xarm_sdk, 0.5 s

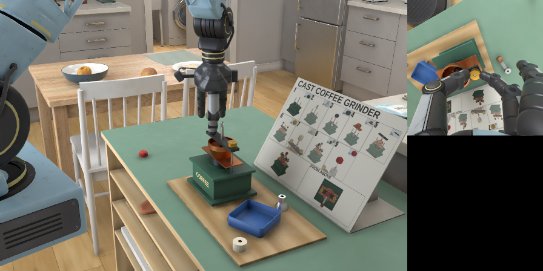R 702 210 970, 0 0 -100, 62 78 0, 18, tips 0 -22 175, 30 95 176, 0 19 178, -30 97 176. Camera -69 -703 1445, 58 71 -39, 78 -63 0
arm.set_servo_cartesian([701.6, 210.2, 970.2, -179.9, 0.1, 141.5])
arm.set_gripper_position(102)
arm.move_thumb(0.0, -22.4, 175.2)
arm.move_index(30.3, 94.9, 175.8)
arm.move_middle(0.0, 19.2, 177.6)
arm.move_ring(-30.3, 96.8, 175.8)

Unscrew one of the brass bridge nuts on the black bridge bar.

arm.set_servo_cartesian([701.9, 209.6, 970.7, -179.9, 0.0, 101.9])
arm.set_gripper_position(131)
arm.move_thumb(0.0, -25.7, 175.3)
arm.move_index(30.3, 95.1, 175.5)
arm.move_middle(0.0, 22.5, 177.3)
arm.move_ring(-30.3, 98.3, 175.6)
